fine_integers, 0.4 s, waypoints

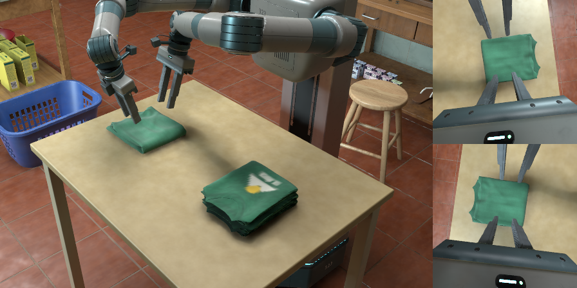R 632 -104 106, -29 -5 -95, -3 100 -5, 39. L 501 -108 106, 29 -4 -96, 3 -100 5, 39. Base. Camera 1311 1101 936, -53 -63 -57, -77 64 1
63211,-10397,10555,324,-28415,719,3924,50069,-10821,10579,30662,515,4499,3935,0,0,0

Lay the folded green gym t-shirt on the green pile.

62949,-3613,6256,134,-28450,1865,3924,49675,-4049,6234,29841,690,4409,3935,4,-2,-2
